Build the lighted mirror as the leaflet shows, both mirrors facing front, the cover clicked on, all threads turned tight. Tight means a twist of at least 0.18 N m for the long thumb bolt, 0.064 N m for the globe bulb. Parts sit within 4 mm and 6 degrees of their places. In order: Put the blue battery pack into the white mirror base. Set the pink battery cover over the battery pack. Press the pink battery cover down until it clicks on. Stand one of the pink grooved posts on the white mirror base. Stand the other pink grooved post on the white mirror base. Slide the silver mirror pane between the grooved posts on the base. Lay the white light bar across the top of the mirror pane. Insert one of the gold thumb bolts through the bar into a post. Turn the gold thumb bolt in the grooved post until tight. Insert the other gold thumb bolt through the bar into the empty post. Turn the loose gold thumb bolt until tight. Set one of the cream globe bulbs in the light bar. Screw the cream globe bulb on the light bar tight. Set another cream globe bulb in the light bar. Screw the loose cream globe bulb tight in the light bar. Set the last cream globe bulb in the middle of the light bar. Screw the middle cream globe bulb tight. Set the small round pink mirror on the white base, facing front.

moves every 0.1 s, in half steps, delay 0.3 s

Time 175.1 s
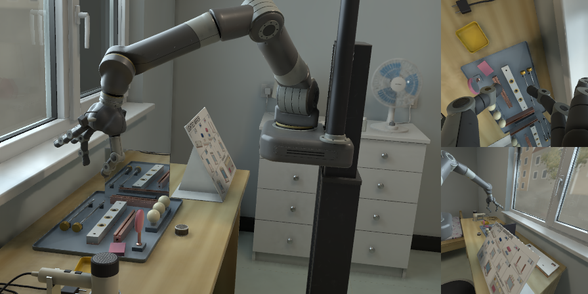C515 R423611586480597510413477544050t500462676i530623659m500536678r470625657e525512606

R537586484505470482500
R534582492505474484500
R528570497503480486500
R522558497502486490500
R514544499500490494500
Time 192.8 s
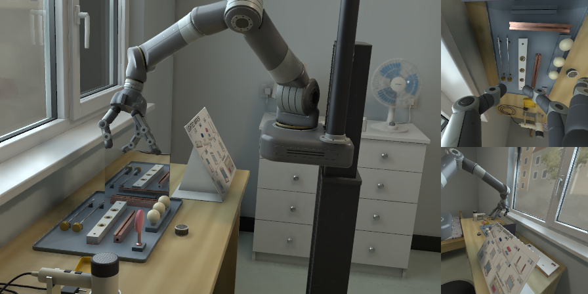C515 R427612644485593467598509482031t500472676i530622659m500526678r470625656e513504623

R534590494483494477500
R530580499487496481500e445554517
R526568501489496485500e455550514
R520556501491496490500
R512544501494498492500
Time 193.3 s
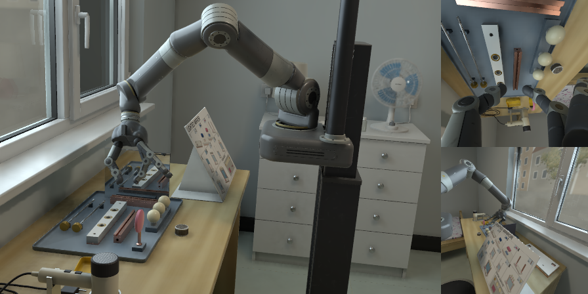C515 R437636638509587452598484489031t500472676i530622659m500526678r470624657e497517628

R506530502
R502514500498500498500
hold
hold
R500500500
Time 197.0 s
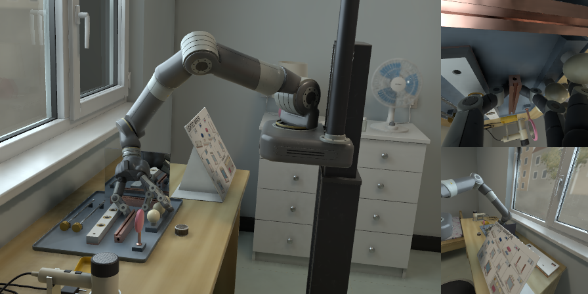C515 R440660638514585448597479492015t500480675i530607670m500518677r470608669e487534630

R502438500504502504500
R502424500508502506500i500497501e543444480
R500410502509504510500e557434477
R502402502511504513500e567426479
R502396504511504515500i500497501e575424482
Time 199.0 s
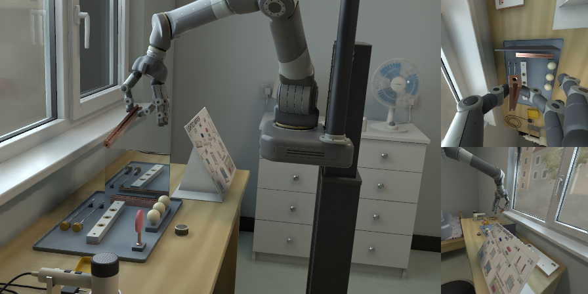C515 R435583671467594499592532478015t500480675i530595676m500518677r470599675e537492619

R483500601524508497500
R481500601524508493500
R481502599524508491500
R481500601527508489500
R481500599527510487500
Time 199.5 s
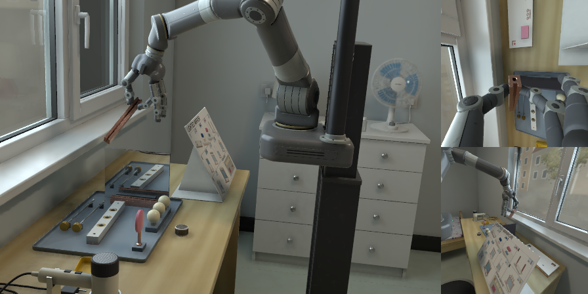C515 R431582700468592522591536479015t500480675i530595676m500518677r470599675e522499620

R481502599525510485500
R481504601525510483500
R481508601525510481500
R479516599525510479500
R479522599525510479500
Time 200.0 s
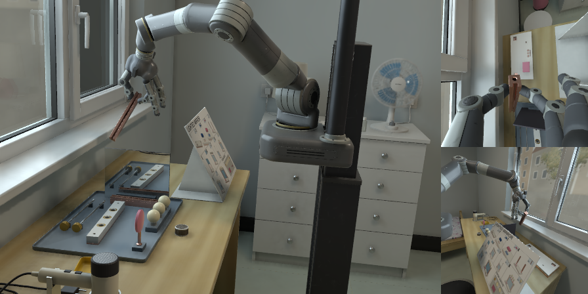C515 R426583729483587546593529479015t500480675i530595676m500518677r470599675e501514625

R481528599525510479500
R483534595523510481500
R481540593523508481500
R481546591523508481500
R484552589521508481500
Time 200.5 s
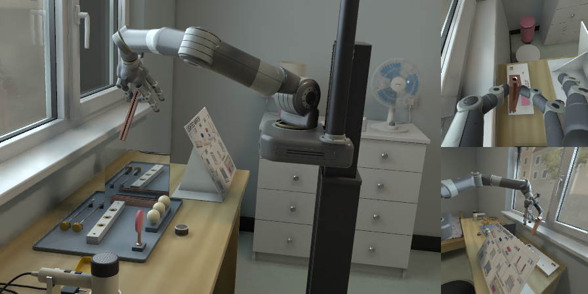C515 R421588757506576565596514474015t500480675i530595676m500518677r470599675e480537640

R484554585519506483500
R486552577517506487500
R489550566515504489500
R489544554510502491500
R492536540508502494500t500526487m500462480
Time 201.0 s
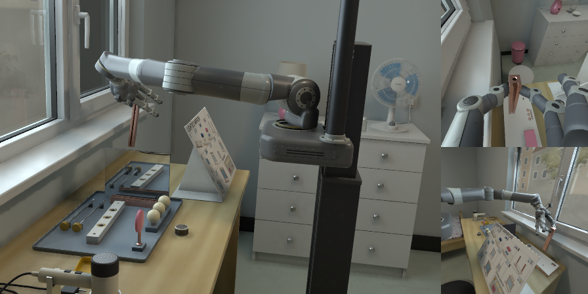C515 R417602782525559577595502468015t500480675i530595676m500518677r470599675e470561662

R495530526506502496500
R497524514504500496500
R498512506
hold
hold
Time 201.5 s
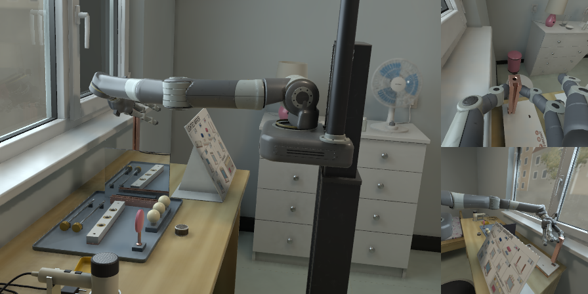C515 R415613794532550580594497465015t500480675i530595676m500518677r470599675e469572676

hold
hold
hold
hold
hold
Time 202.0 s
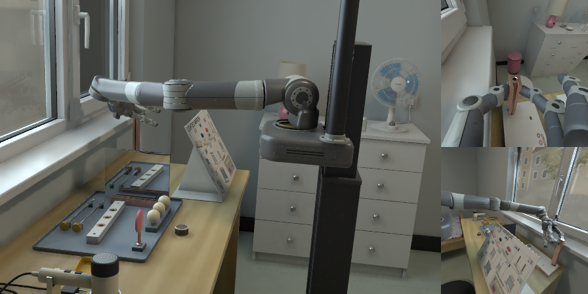C515 R415614794532550581594497465015t500480675i530595676m500518677r470599675e469572676

hold
R502504500502498500500
R502508500504494500500
hold
hold
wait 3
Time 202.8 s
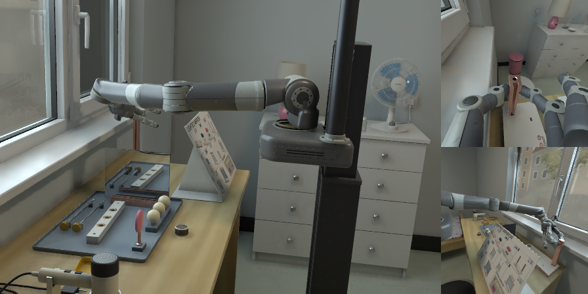C515 R415615794529549582595498468015t500480675i530595676m500518677r470599675e469573673

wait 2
R500502500
R500506500502498500500
R500508500
R500510500
R500510500500500498500
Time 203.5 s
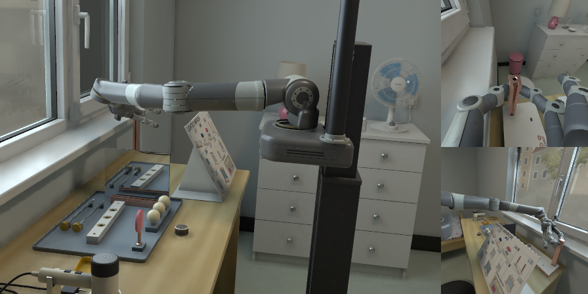C515 R415615794529548582595498468015t500480675i530595676m500518677r470599675e469574673

R500510500
R500508500
R500512500
R500516500
R500500502
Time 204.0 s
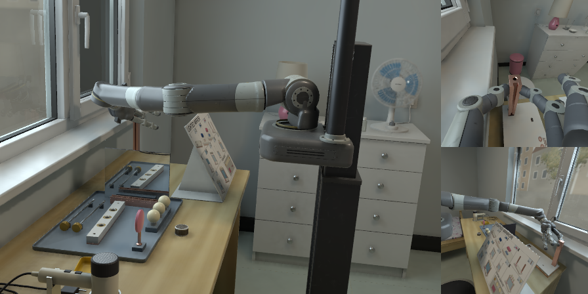C515 R415617794529547583595497469015t500480675i530595676m500518677r470599675e469575673

R500500502
hold
hold
hold
hold
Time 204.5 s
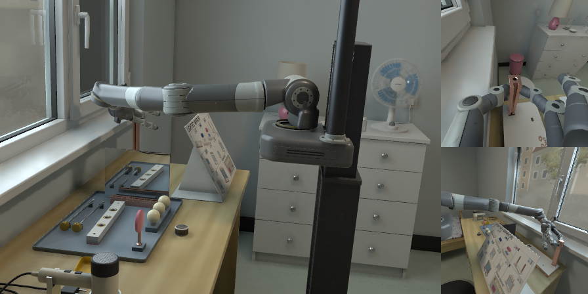C515 R415617795529547583595497469015t500480675i530595676m500519677r470599675e469575673

R502490500
R504482500
R502484500
hold
hold
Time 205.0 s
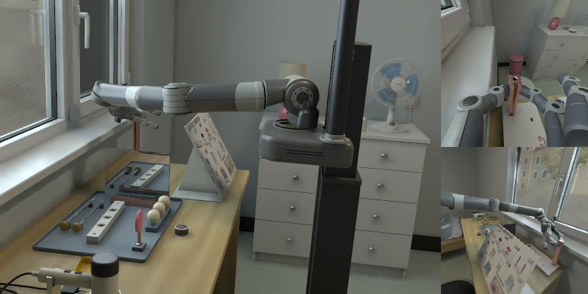C515 R415615794529548583595497469015t500480675i530595676m500519677r470599675e469574673

hold
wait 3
R500500500
R500504500498498502500
R500508500496498502500
R500508500
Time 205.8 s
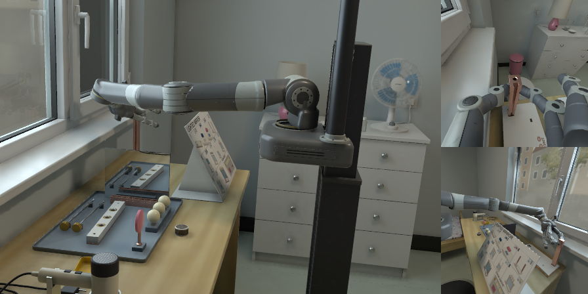C515 R415615794529548583595497469015t500480675i530595676m500519677r470599675e469574673

R500508500
R500510500500498500500
R500510500
R500508500
R500508500
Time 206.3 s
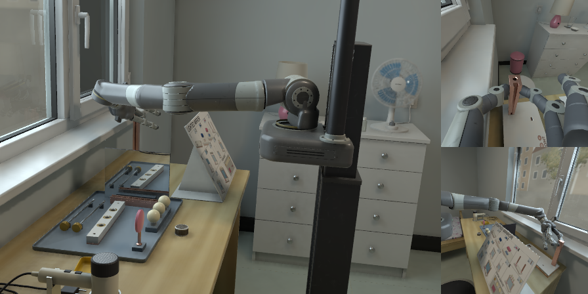C515 R415617795527549582595497470015t500480675i530595676m500519677r470599675e469574672

R500510500
R500508500
hold
hold
Rt500520491m500470486
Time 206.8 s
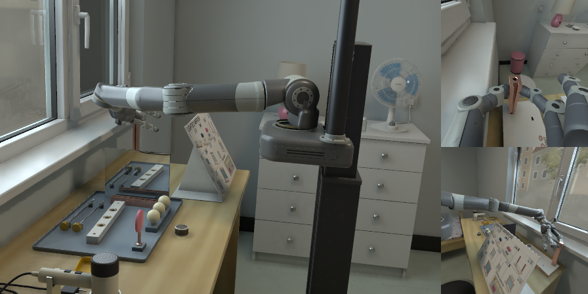C515 R415620795527549583595497470015t500480675i530595676m500519677r470599675e469575672

Rt500507498m500489497
Rt500499500m500501500
R500498500t500498500m500502500
Rt500497500m500502500
R500498500t500496500m500503500
R498488492t500494500i500514492m500506500r500512492
R495478484i500520489m500505500r500519488
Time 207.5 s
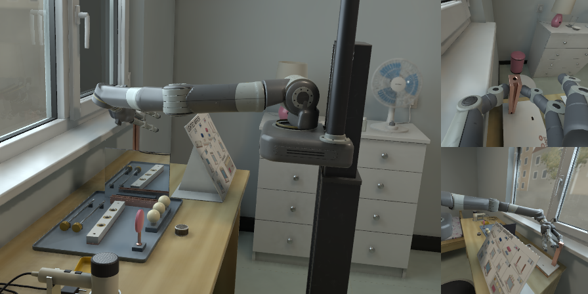C515 R415620795527549583595497470020t500478675i530595676m500521678r470599675e469575672

R491468474i500520488r500519487
R490462469t500498500i500517488r500514490
R491462474i500511491
R493470478
R497482488i500504497r500505496
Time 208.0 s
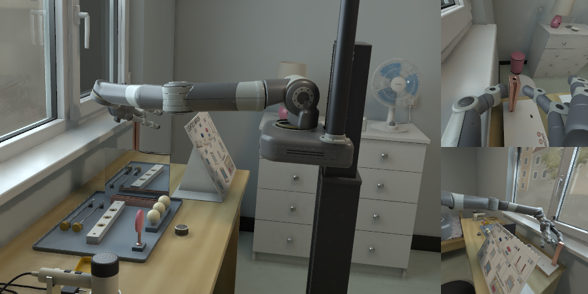C515 R413614790527549583596497470032t500472675i530614665m500527678r470618663e469571668

Rr500505496
hold
hold
hold
R500494498r500502498
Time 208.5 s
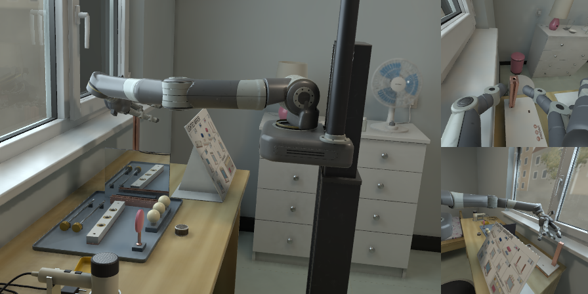C515 R412609786527549583595497470032t500471675i530625657m500527678r470624658e469569667

R500482500e500484500
R500468500e502470500
R500458500e502458500
R500450500e500452500
R500458500r500503497e500462500
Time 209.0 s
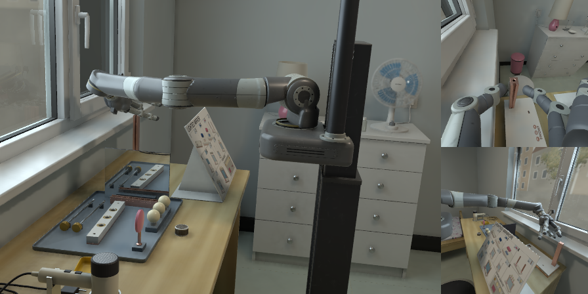C515 R412605786527549583595497470032t500471675i530625657m500527678r470623659e469566667

R502470500e500470500
R500464500e500464500
R500460500e500460500
R502460500e500460500
R500460500e502458498
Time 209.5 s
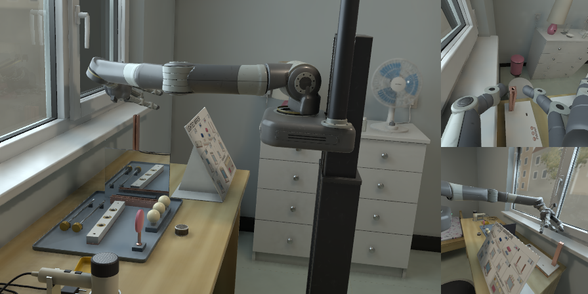C515 R412593786527549583595497470032t500471675i530625657m500527678r470622659e469555667

R500456500e500456500
R500458500e500456502
R500460500e502458500
R500466500e500462500
R500478500e502472498
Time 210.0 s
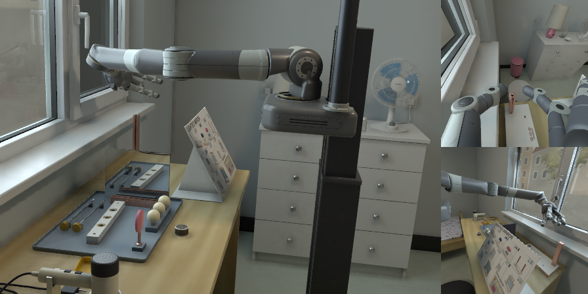C515 R412582786527549583595497470032t500471675i530625657m500527678r470622659e469543667

hold
hold
hold
hold
hold
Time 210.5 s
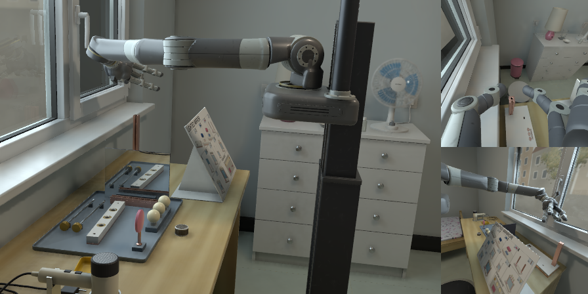C515 R412577786527549583595497470032t500471675i530625657m500527678r470622659e469537667

R505502484496496502500t500504500m500496500r500502498
R510508466492492502500t500511500m500489500
R510510450490488500500m500489500
R513514445486486499500t500511500m500490500
R515516439484484499500t500506498i500499501m500490496r500502498
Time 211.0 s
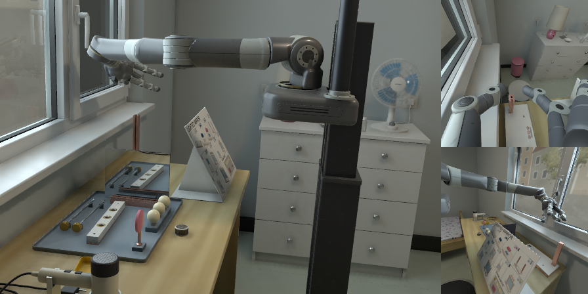C515 R413578783524552582596497473025t500474675i530625657m500523678r470622660e470535661

R518520429484480499500t500502500i500500499m500498500r500503497
R520522417484476501500t500504499i500499500m500493498r500503497
R522524411482474501500t500514495i500497503m500480491r500500499
R525524407482472501500t500501500i500503497m500498500r500504496
R525526405484470503500t500509497i500502498m500488495r500502498
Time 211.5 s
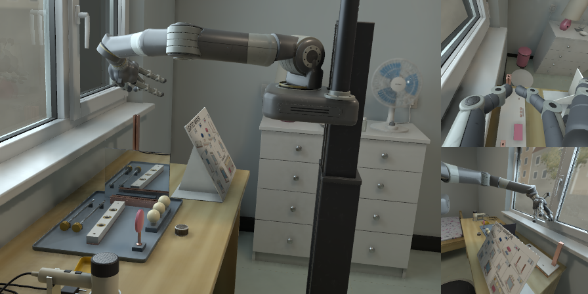C515 R417583764509563577600495493004t500484675i530621660m500512677r470620661e477523639

R525528403486468503500t500497502i500504496m500507503r500509492
R525528403486468503500m500506503
R525528405488468503500m500507503r500505496
R527528405490468503500m500503501r500503497
R527528405492466506500r500501499
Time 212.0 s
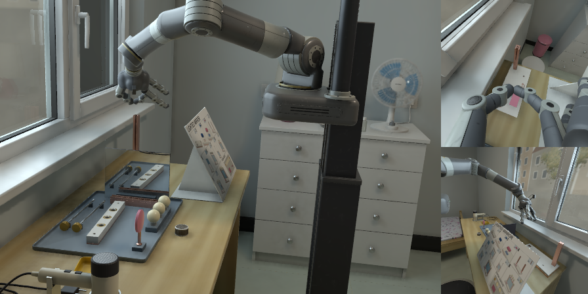C515 R423591737485574566597499523001t500486675i530623658m500510677r470622659e491502622

R527530405494466508500
R529530407496466508500
R529530407500466506500
R529528405502466508500
R529528405502466508500e515464527
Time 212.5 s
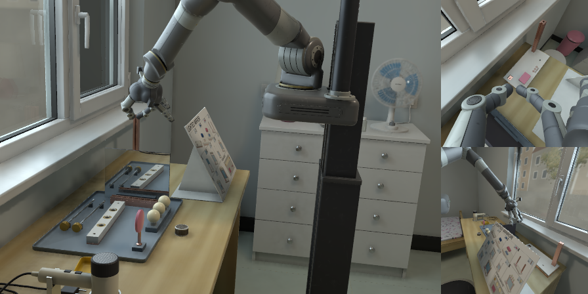C515 R430599710461576553585506553005t500485676i530624657m500513678r470625657e506477624

R531530405504466508500e512490499
R535532406508468508500e511508475
R539534410510470506500e514524455
R542536414512472505500
R550542418512476501500
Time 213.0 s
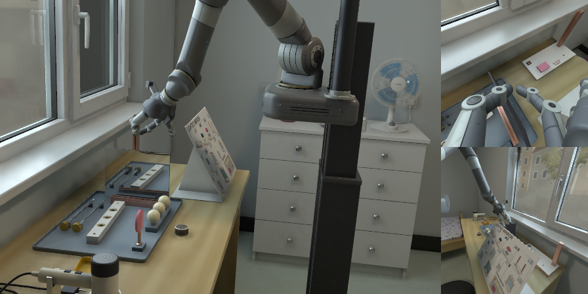C515 R438608684441570540563508577005t500485676i530624657m500513678r470625657e511471626

R556548427512480499500
R557564447514482503500
R556578465513484511500
R549584480513482515500e497632430
R542582494511480517500e474632459
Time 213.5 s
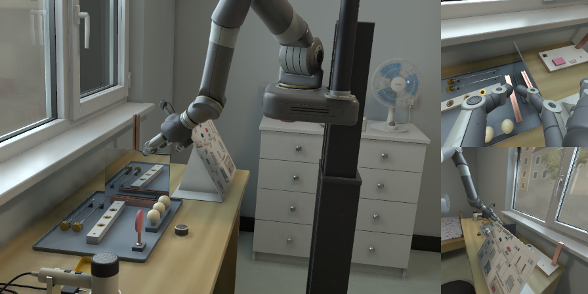C515 R452621663431564534544499590005t500485676i530624657m500513678r470625657e518485606

R536572508505478510500e463616484
R529560517498476500500e468596496
R523544519494478492500
R517528519493480488500
R511520519493484488500
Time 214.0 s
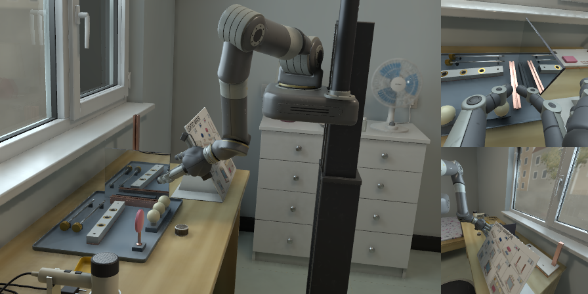C515 R463641662420555524526496597005t500485676i530624657m500513678r470625657e513518595

R509516516495488490500e454510534
R507514510496492492500e454502538
R504514506496494494500e462502532
R502508504e477500519
Re492500508
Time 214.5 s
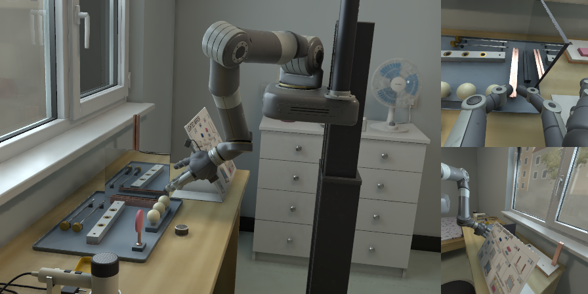C515 R467648666423563510512499599005t500485676i530624657m500513678r470625657e503525602

hold
hold
hold
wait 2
R496508504e487504511
R492516506500498500500e475510523
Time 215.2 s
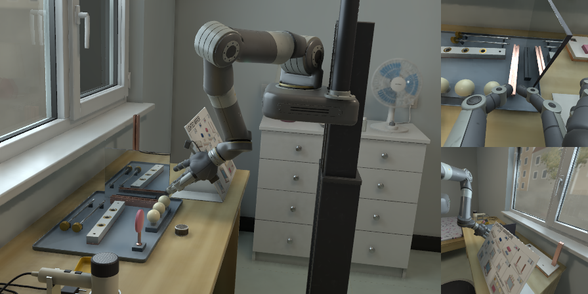C515 R467649666424564508511500599005t500485676i530624657m500513678r470625657e500525605

R492518508e473510525
R494518508e475514527
R494520508e481514517
R494518508e492520510
R496514504e496514504
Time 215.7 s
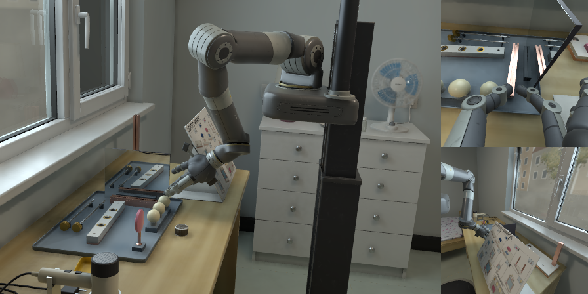C515 R465652667424564508510500599005t500485676i530624657m500513678r470625657e494528610

R498510502e498512504
Re500504500
R500504502
hold
hold
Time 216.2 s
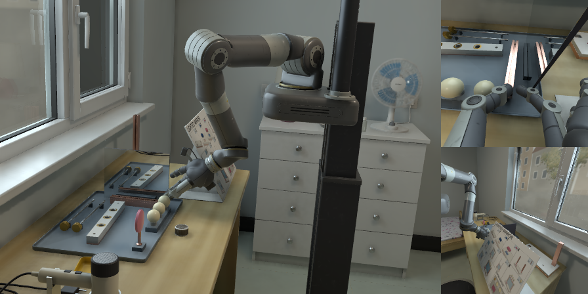C515 R464656668423564508510500599005t500485676i530624657m500513678r470625657e493531611

R506504502
R512504505
R514502505
R514500505
R516500507
R516500507e483506517
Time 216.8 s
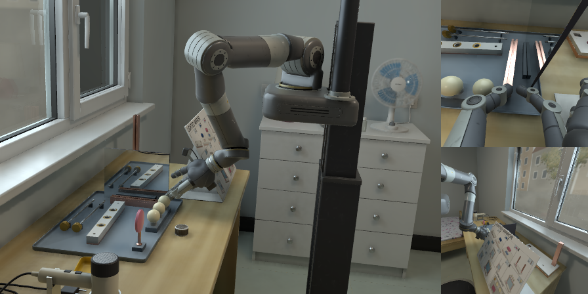C515 R466656669424564508510500599005t500485676i530624657m500513678r470625657e493532611

R514500509e477500527
R511500511e481504523
R513500511e487508515
R513500511
R510500508e487504515
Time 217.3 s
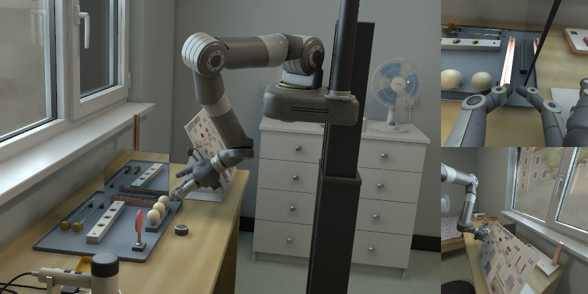C515 R470656671424564508510500599005t500485676i530624657m500513678r470625657e489533616

R508500508e485504521
Re489502515
R500498500
R500492498e492488510
R498484496e489476515
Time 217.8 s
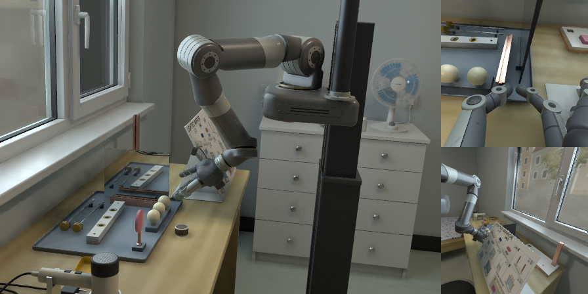C515 R473656673424564508510500599005t500485676i530624657m500513678r470625657e486535620

R494482494
R491486488
R491488486
R491490488
R494494494
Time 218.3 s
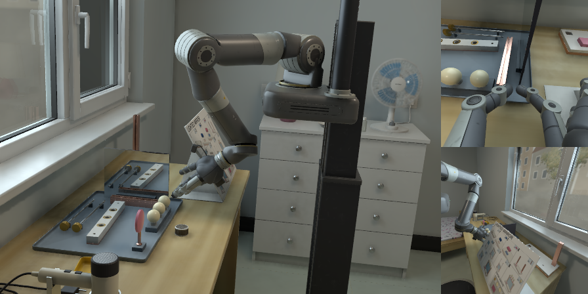C515 R472653672424564508510500599005t500485676i530624657m500513678r470625657e485529621

R498498498
hold
hold
hold
hold
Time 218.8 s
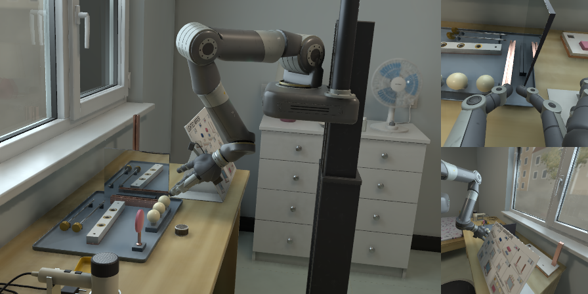C515 R470651670424564508510500599005t500485676i530624657m500513678r470625657e486526621

hold
R498494494504500500500
R495486488508502502500
R493480484512504503500
R491476480516504503500
R489470473522502503500
R487464471526502501500
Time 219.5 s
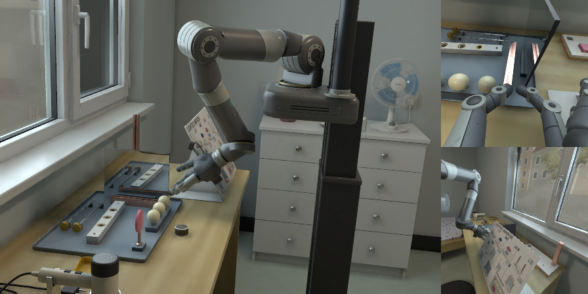C515 R469649668423563511511496599005t500485676i530624657m500513678r470625657e489522617

R488460469528500497500
R488458467530496493500e549430476
R487460471531490488500e543426490
R487464475529488481500e534426504
R485468481525484479500
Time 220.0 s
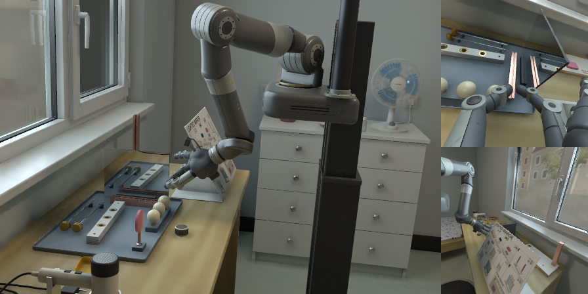C515 R466640661423559525511473596005t500485676i530624657m500513678r470625657e501507609

R487474483523482477500
R489480489521480475500
R487486489517478475500
R484490491515476475500
R482494491513476477500
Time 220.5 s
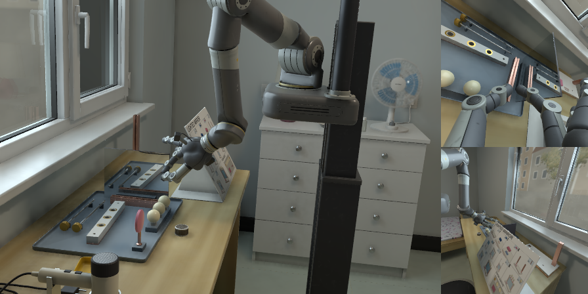C515 R463631655431565530491450586005t500485676i530624657m500513678r470625657e507488613

R478502491513476477500
R474510491513474477500
R468518490511472477500
R462526492509472476500
R462532496509472476500
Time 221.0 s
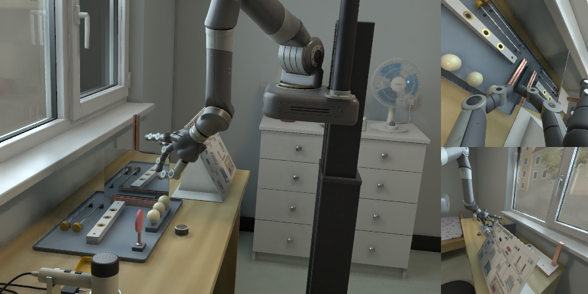C515 R458630652441576526460444572005t500485676i530624657m500513678r470625657e507480620

R466536502509474476500
R471532511507474476500
R479526517507474474500
R483522521507478472500
R485520519509480470500
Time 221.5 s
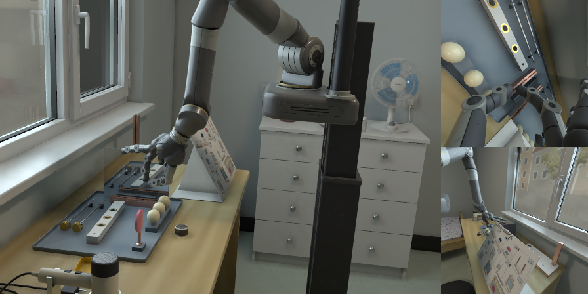C515 R449639651453586520431450552005t500485676i530624657m500513678r470625657e499484625

R485518519511480471500
R485518517513482471500
R485516515515486473500
R485516511515488475500
R488514509513488477500
